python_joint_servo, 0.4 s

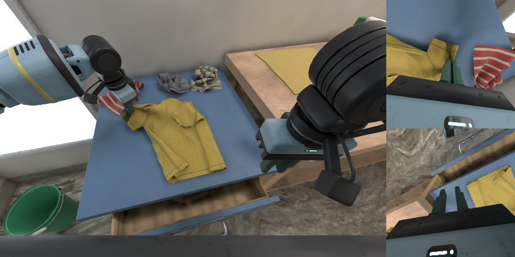R joints 130 46 -81 138 -74 95 -86, 335 -163 281, 0 0 -100, 1 100 0, 22. L joints 117 39 -88 89 81 -87 5, 597 228 185, 13 3 -99, 70 71 11, 3. Torso joints 354. Base. Head 0 52. Camera 207 0 569, 62 0 -79, 0 -100 0
right.servo_j([2.277, 0.799, -1.422, 2.403, -1.296, 1.660, -1.509])
right.gripper.move(0.022)
left.servo_j([2.051, 0.680, -1.529, 1.555, 1.407, -1.517, 0.095])
left.gripper.move(0.003)
torso.move(0.354)
base.move(0.000, 0.000, 0.000)
head.move(0.000, 0.906)

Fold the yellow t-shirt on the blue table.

left.servo_j([2.041, 0.692, -1.530, 1.561, 1.402, -1.507, 0.073])
left.gripper.move(0.000)
